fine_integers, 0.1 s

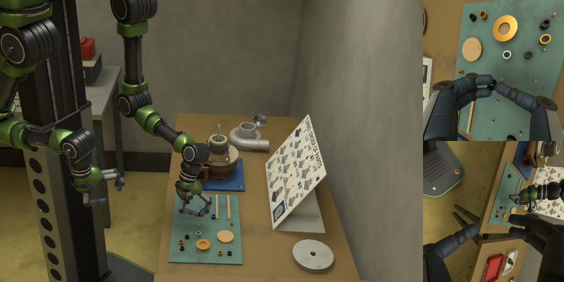R 246 -136 221, 31 56 -77, 40 66 64, 46, tips 0 -32 130, 12 31 131, -12 31 131. L 436 99 53, 46 -1 -89, -75 -55 -38, 3, tips 0 11 129, 12 -10 131, -12 -9 131. Base. Camera 1082 -1030 1184, -41 74 -53, 86 50 4
24592,-13604,22132,7423,27112,9856,4639,0,-3227,12992,1152,3114,13078,-1151,3130,13107,43586,9863,5347,-25112,13633,-6200,338,0,1097,12892,1151,-966,13056,-1152,-936,13072,0,0,0

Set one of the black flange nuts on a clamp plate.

24607,-13607,22125,7427,27113,9847,4659,0,-3244,12998,1151,3150,13067,-1152,3137,13097,42829,9554,6508,-21251,17550,-7882,147,0,1052,12924,1152,-910,13033,-1152,-871,13051,0,6,-3
